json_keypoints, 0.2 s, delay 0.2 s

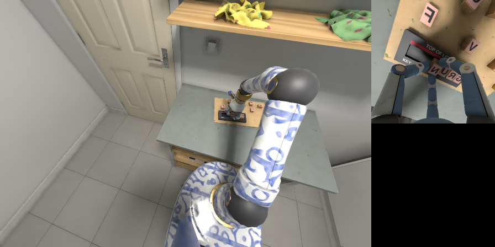R 572 30 47, 8 1 -100, 18 -98 1, 25, tips 0 -17 144, 22 9 146, -19 8 145. Base. Camera 6 172 723, 51 16 -85, 30 -95 0
{"arm": {"points": [561.5, 29.3, 166.3, 567.5, 52.3, 46.6, 575.6, 7.8, 47.0], "thumb": [0.0, -17.5, 144.3], "index": [22.3, 9.2, 146.0], "middle": [-18.6, 7.9, 145.5]}, "base": [0.0, 0.0, 0.000]}

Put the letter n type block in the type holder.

{"arm": {"points": [582.7, 30.4, 161.0, 573.2, 43.6, 41.2, 578.7, 13.5, 41.3], "thumb": [0.0, -18.0, 144.6], "index": [15.0, 8.5, 143.7], "middle": [-13.0, 7.4, 143.3]}, "base": [-0.2, -0.1, 0.000]}
